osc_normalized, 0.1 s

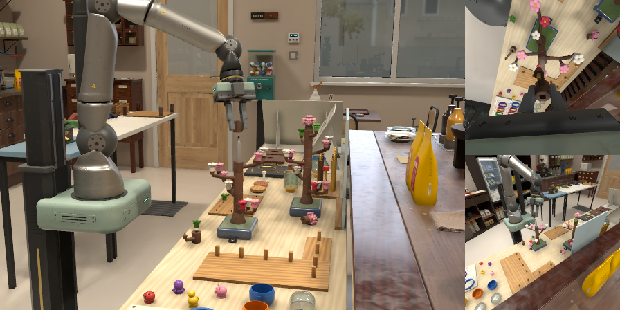R 454 27 315, 18 -28 -94, 85 52 1, 26. Camera 740 -1422 526, -20 96 -19, 98 20 0

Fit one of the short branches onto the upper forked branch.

[0.003, 0.005, -0.001, 0.000, 0.000, 0.000, 0.71]
